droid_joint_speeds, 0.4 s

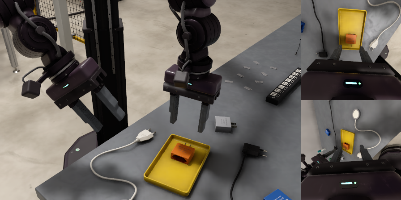R joints 74 26 -80 69 -53 3 151, 643 -7 143, 25 56 -79, -32 -72 -62, 56. L joints 97 20 -123 63 -60 18 100, 622 170 100, 6 -5 -100, -60 -80 0, 56. Torso joints 813. Camera 1149 2 531, -82 13 -56, 15 99 0

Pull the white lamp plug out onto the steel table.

[0.00, 0.00, 0.00, -0.01, 0.00, 0.00, 0.00, 0.49, 0.12, 0.05, 0.05, 0.08, -0.12, 0.03, -0.01, 0.49, 0.000]
